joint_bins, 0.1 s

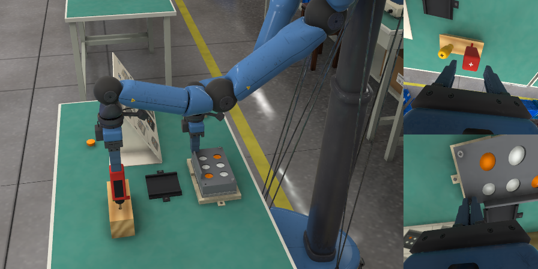R joints -40 17 83 0 -100 31, 436 79 81, 0 0 -100, -16 99 0, 8. L joints 15 50 59 0 -108 -6, 672 377 255, 0 0 -100, -16 99 0, 64. Torso joints 756. Base. Camera 486 1501 1089, -4 -83 -56, -100 5 1

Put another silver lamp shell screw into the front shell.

128 128 128 128 129 128 62 128 128 128 128 128 128 172 128 128 128 128
